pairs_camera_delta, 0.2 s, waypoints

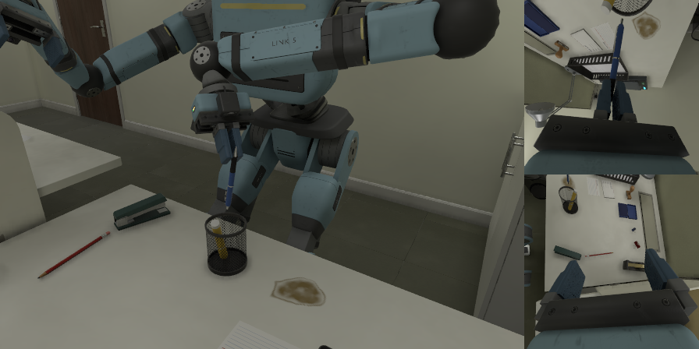R -449 -245 702, 46 84 -29, -45 -5 -89, 94. L -53 -35 622, 22 96 -19, 91 -13 40, 8. Camera 486, 0 -90 -43

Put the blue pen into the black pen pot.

R: position x=+0 y=+0 z=+0 | L: position x=+10 y=+6 z=-13 rotation rx=+0.8 ry=+2.8 rz=-1.3 grip=-8
